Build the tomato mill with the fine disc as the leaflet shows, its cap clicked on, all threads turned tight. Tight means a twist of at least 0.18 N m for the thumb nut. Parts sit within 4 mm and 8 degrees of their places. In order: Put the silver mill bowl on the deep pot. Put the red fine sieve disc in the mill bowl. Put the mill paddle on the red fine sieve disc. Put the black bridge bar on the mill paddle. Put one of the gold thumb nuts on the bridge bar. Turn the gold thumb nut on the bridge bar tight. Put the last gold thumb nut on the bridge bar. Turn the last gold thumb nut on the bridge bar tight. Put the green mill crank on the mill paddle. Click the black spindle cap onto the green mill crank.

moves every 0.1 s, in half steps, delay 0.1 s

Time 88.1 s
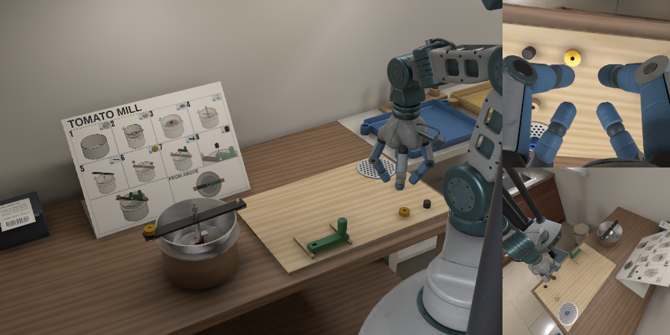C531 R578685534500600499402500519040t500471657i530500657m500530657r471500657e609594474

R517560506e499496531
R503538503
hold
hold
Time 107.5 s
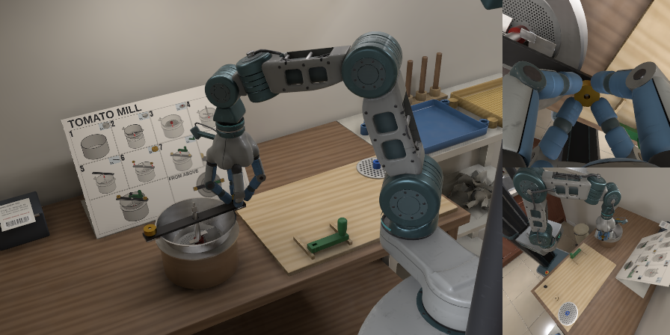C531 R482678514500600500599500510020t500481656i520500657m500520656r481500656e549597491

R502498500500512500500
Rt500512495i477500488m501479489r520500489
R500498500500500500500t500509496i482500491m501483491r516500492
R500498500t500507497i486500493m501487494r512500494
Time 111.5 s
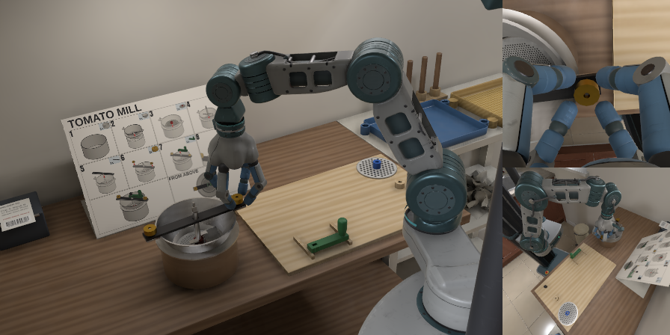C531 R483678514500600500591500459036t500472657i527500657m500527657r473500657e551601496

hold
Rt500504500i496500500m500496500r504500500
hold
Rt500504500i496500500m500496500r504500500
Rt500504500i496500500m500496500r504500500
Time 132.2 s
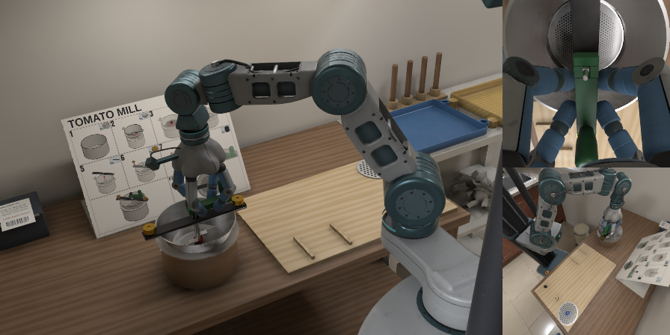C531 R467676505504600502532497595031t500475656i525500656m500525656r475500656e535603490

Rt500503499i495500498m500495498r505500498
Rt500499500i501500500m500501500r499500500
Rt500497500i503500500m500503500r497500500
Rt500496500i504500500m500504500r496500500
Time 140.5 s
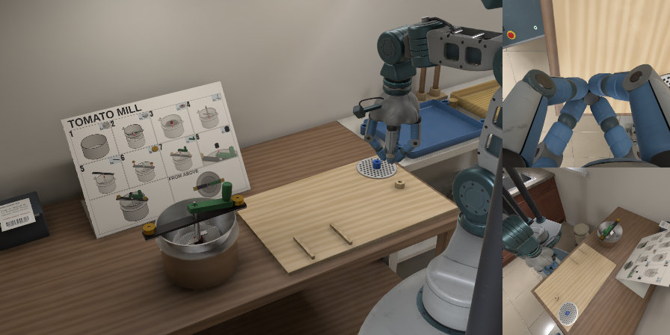C531 R568668534500600501533499595011t500490656i516500657m500520657r488500657e612593477

R373480464i472501482r526501483
R373482464i472501482r526501483
R375480464i472502482r526502483
R375480462i472502482r525502483
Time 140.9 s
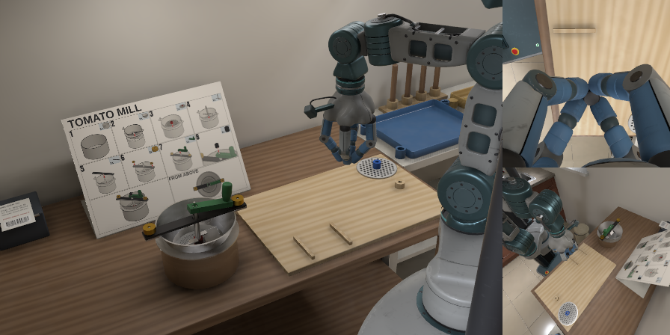C531 R542663527501600500533500595011t500490656i517500657m500520657r488500657e601593485

R375482464i472502482m501469481r525502483
R375482464i472502481m501469480r525502483
R375482464i472502481m501469480r525502483
R375480462i472502481m501469480r525502483
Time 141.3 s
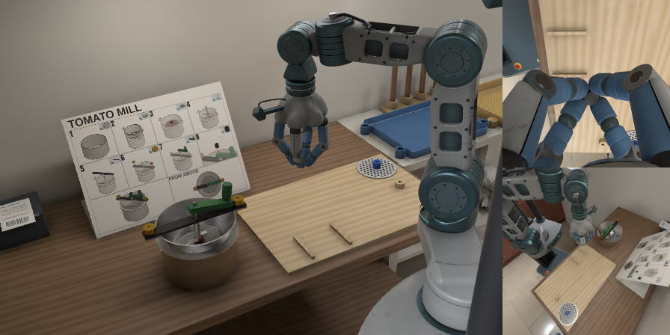C531 R516659519501600500533500595011t500490656i517500657m500520657r488500656e582593491

R375482464i472502482m501469481r525502484
R375484464t500516491i472502482m501469481r525502484e387524510
R373488462i472502482m501469480r525502484e385538511
R375492462i472503481m501469480r525503484e380548504
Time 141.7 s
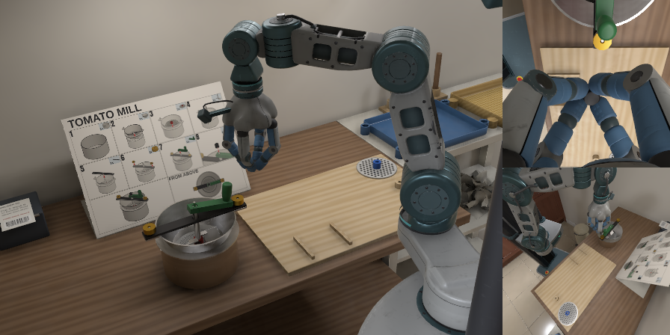C531 R490655511501600500533500595011t500490656i517500657m500520657r488500656e559596493

R385504466i472503481m501469480r524503484
R396516471i471503481m501469480r524503484
R429528480i471503481m502469480r524503484
R463534490i471503481m502469480r524503484e471522500
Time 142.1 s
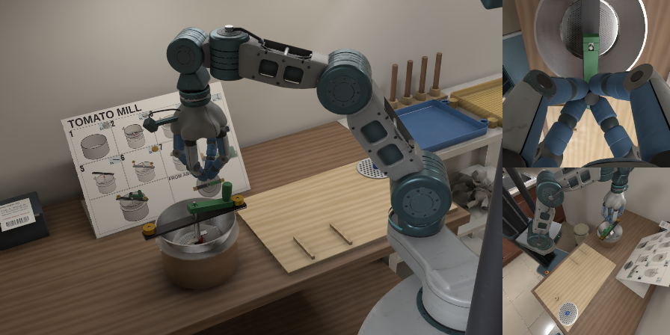C531 R465656504501600500533500595011t500490656i517500657m500520657r488500656e535605492

R490524498i471503481m502468480r524503484e495514505
R500510502i471503481m502468480r524503484
R500502500t501512494i477503486m502474484r518503489
Rt501510495i479503488m502476486r516503491
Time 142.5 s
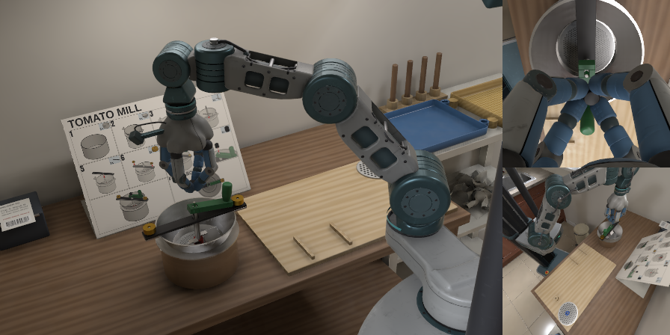C531 R461661502500600500533500595011t500490656i517500657m500520657r488500656e531608492

Rt501510495i478503487m502474485r516504491
Ri478503487m502474485r516504491
R500504500i478503487m502474485r516504491
R500510498i478503487m502474485r516504491
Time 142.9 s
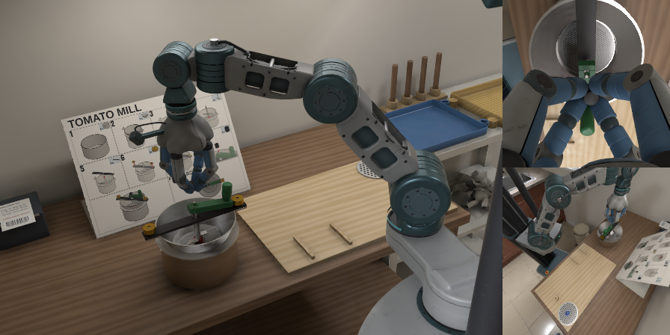C531 R461661502500600500533500595011t500489657i517500657m500519657r488500657e531608492

R500512498i478503487m502474485r516504491e503494495
R500510498t501510495i478504487m502474485r516504491e504490493
R501508496t501510495i478504487m502474485r516504491e504488493
R500510498t501510495i478504487m502474485r516504491e503488495
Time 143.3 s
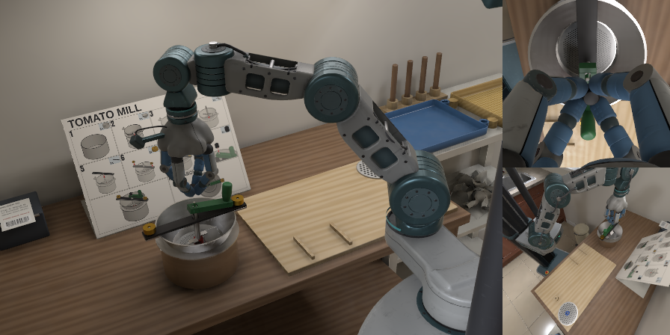C531 R461663502500600500532500595011t500489657i517500657m500519657r488500657e531607491

R500510498i478504486m502474484r516504491e503492497
R498510498i477504486m502474484r516504491e500496498
R500510498i477504486m503474484r516504491
R500510498i477504486m503474484r516504491
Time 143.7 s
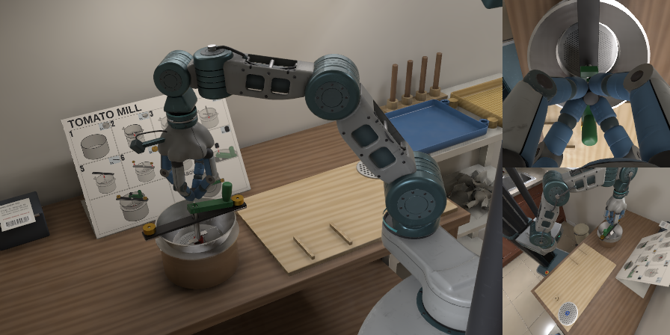C531 R461665501500600500532500595011t500489657i517500656m500519657r488500657e532606490

R500510498i477504486m503474484r516504491
R500510498i477504486m503474484r516504491
R500510500i477504486m503474484r516504491
R500510500i477504486m503474484r515504491
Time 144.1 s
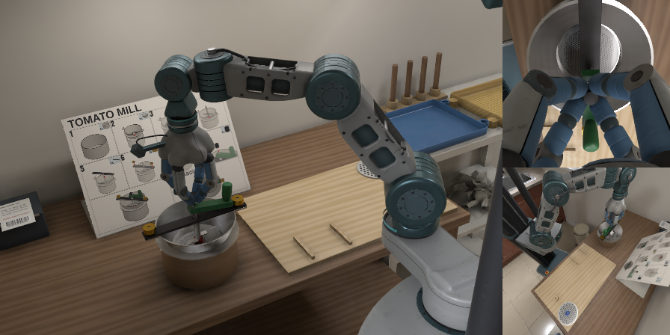C531 R461667501500600500533500595011t500489657i517500656m500519657r488500657e532606491

R500512500i477504486m503474484r515504491
R500510500i477504486m503474484r515504491
R502508500i477504486m503474484r515504491
R502506500t501510495i477504486m503474484r515504492
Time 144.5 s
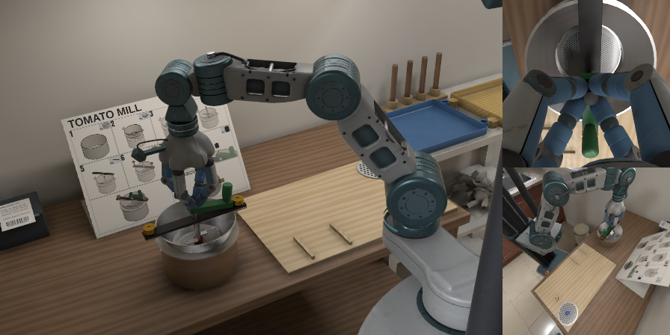C531 R461669501500600500532500595011t500489657i517500656m500519657r487500657e532606491

Rt501510495i477504486m503473484r515504492
Rt501510495i477504486m503473484r515504492
Rt501510495i477504486m503474484r515504492
Rt501510495i477504486m503474484r515504492
Rt501510495i477504486m503473484r515504492
R500502500t501510495i477504486m503473484r515504492
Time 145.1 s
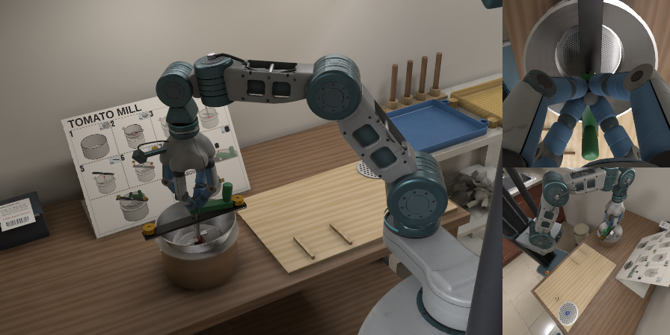C531 R461670501500600500532500595011t500489657i517500656m500519657r487500657e532606491

Rt501510495i477504486m503473484r515504492
R500504500t501510495i477504486m503474484r515504492
Rt501510495i477504486m503474484r515504492
Rt501510495i477504486m503474484r515504492
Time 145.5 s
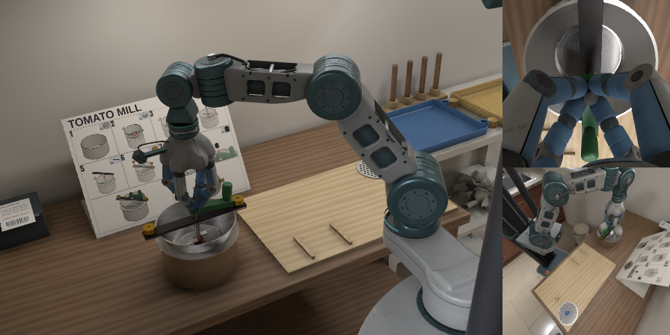C531 R461670501500600500532500595011t500489657i517500656m500519657r487500657e532606491

Rt501512494i474504484m503471482r518504490
Rt501514492i472504481m503468479r521504487
Rt501515491i469504479m503467478r523504485
Rt501515491i470504480m503468479r523504486
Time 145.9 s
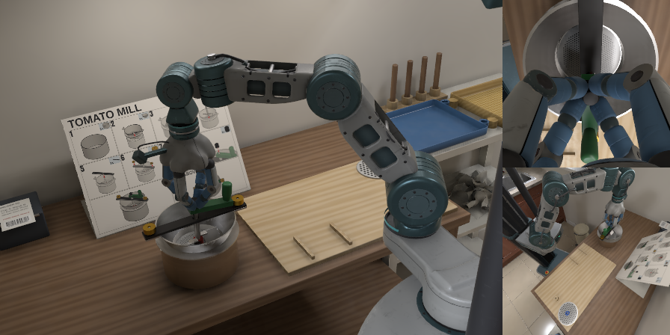C531 R461671501500600500532500595011t500489657i517500656m500519657r488500657e532606491

R500504500t501515492i471504481m503468479r522504486
R498508500t501514492i471504481m503468479r522504486
R498514500t501514492i471504481m503468479r522505487
R498518500t501514492i471504481m503468479r522505487
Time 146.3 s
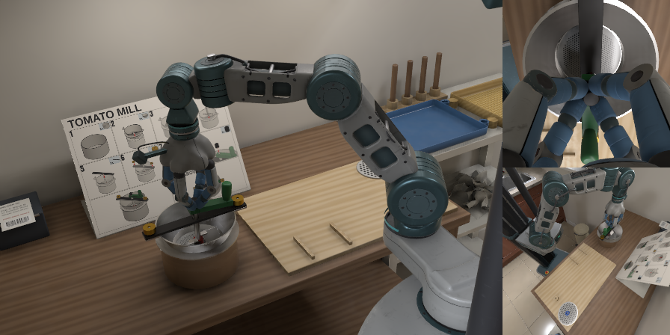C531 R461671501500600500532500595010t500490657i517500656m500519657r488500657e532606491

R498518500t501514493i471504481m503468479r522505487
R500518500t501514493i471504481m503468479r521505487
R500516500t500518488i473500483m500471482r527500481
R500510500
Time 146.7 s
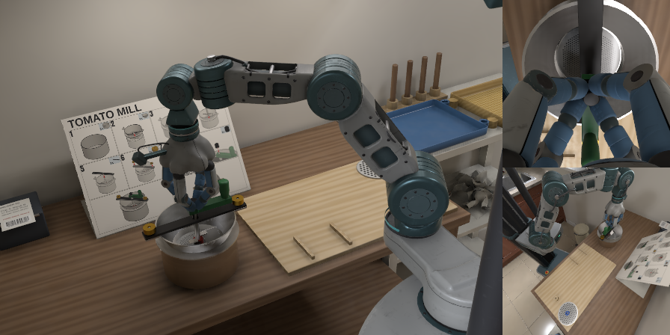C531 R460671501499600500533500595010t500490657i517500656m500519657r488500657e532606491

R500504500
R500496500
R498492500
R496492499
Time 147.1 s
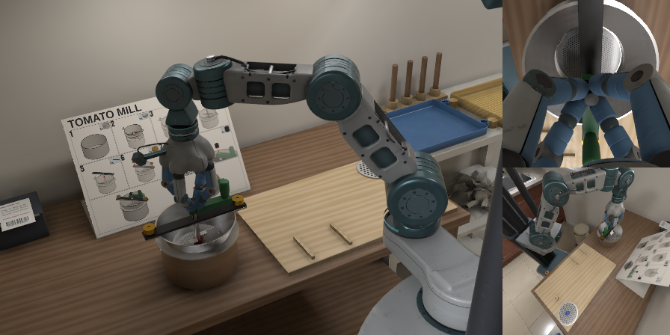C531 R460671501500600500532500595010t500490656i517500656m500519657r489500656e532606490

R495496497
Rt500517490r526500483
hold
hold
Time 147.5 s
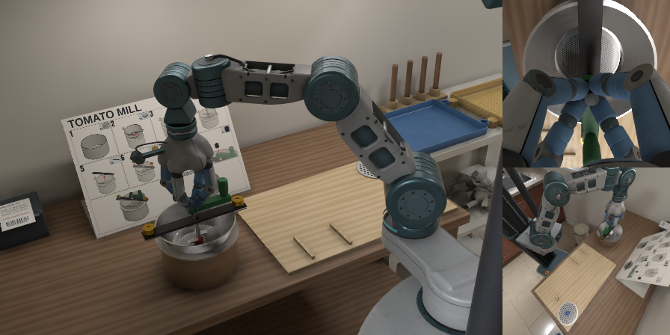C531 R460670500500600500533500595010t500490656i517500657m500519657r489500656e531606490

Rt500511494i482500490m500481490r516500490
Rt500502499i497500499m500497499r503500499
Rt500498500i502500500m500502500r498500500
Rt500497500i504500500m500503500r497500500
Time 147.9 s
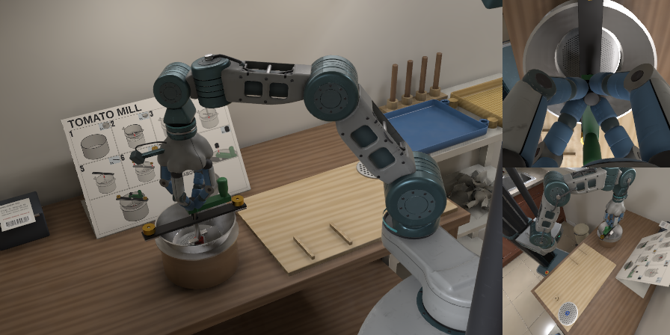C531 R460670500500600500533500595013t500489657i518500657m500521657r487500657e531606490

Rt500490499i508500499m500507499r491500499
Rt500482500i513500500m500514499r483500499
Rt500486501i508500500r486500500
Ri503500501m500505501r492500501
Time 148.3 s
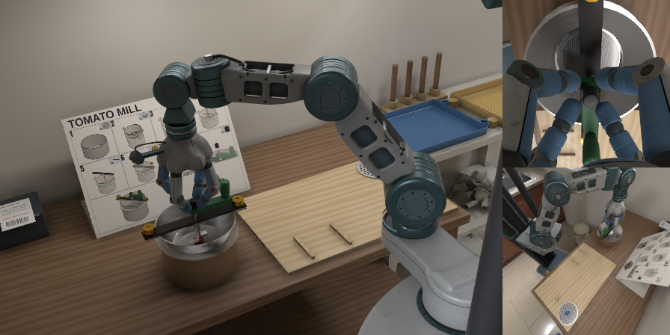C531 R459670500500600500532500595037t500475656i528500657m500531657r475500656e531606490

Rm500497501
hold
R500490500m500496500
R500468500
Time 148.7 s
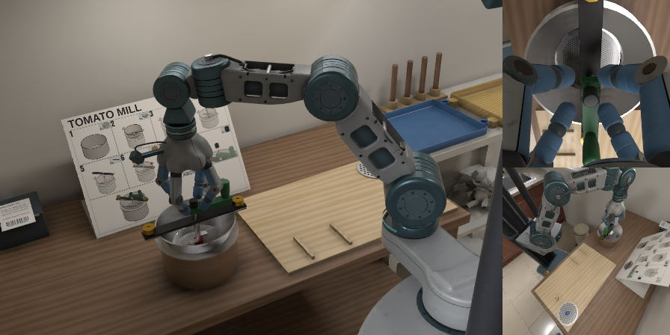C531 R460670500500600500532500595041t500471657i529500658m500531658r471500657e531606490

R507444506t500499500
R524424522
R546420541
R574440565
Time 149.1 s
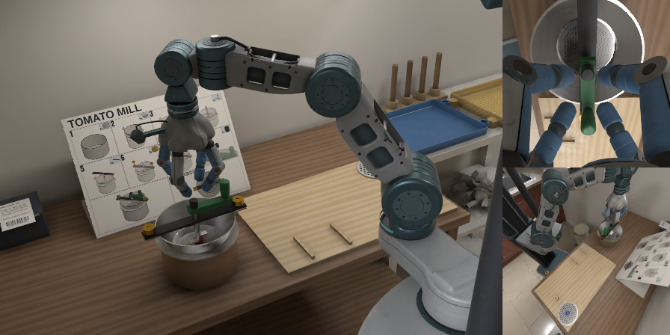C531 R463658503500600500532500595040t500470657i529500658m500530658r471500657e532604490

R592464582
R601482590
R597488587e577490531
R589492579
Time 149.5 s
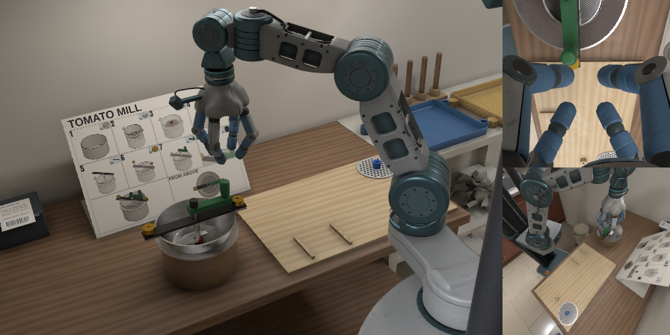C531 R481651520500600500532500595040t500470657i529500658m500530658r471500657e546600495

R577492568
R555494549
R534496530
R515498516
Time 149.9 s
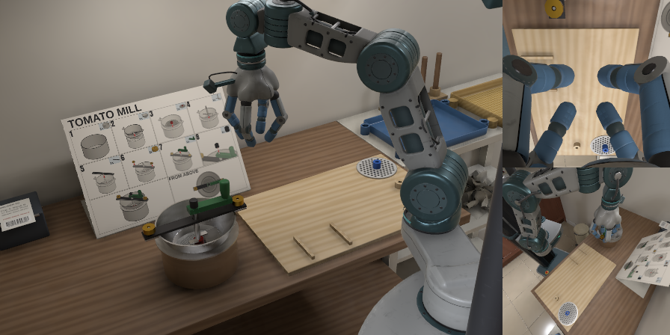C531 R496649533500600500532500595040t500470657i529500658m500530658r471500657e558598500

hold
hold
hold
hold
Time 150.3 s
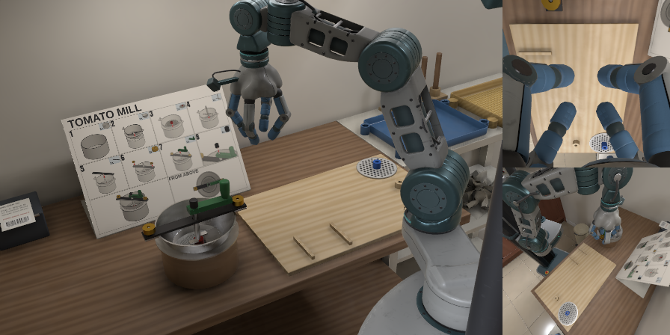C531 R497649534500600500532500595040t500470657i529500658m500530658r471500657e559598500

hold
hold
hold
hold
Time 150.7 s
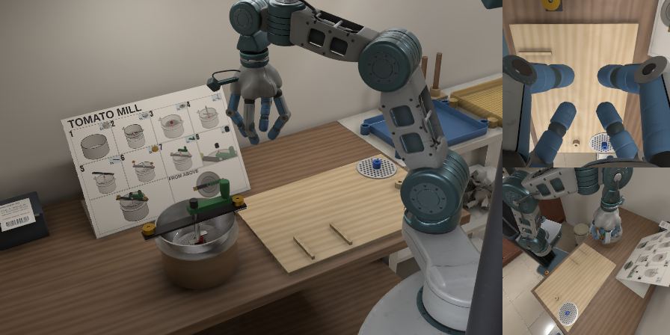C531 R497649534500600500532500595040t500470657i529500658m500530658r471500657e559598500

hold
hold
hold
hold
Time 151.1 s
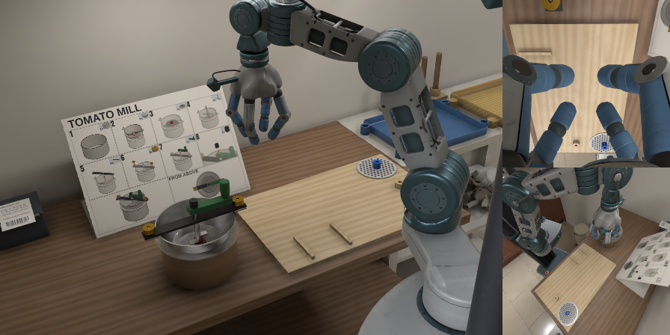C531 R497649534500600500532500595040t500470657i529500658m500530658r471500657e559598500

done
